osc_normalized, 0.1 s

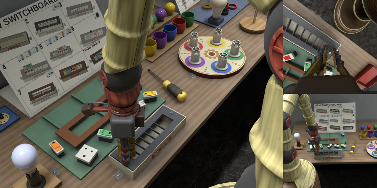R 414 -89 840, 0 1 -100, -67 74 0, 14. Camera 27 243 1533, 51 -52 -68, -72 -69 -1

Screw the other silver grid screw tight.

[0.007, -0.003, 0.002, 0.000, 0.001, 0.353, 0.78]
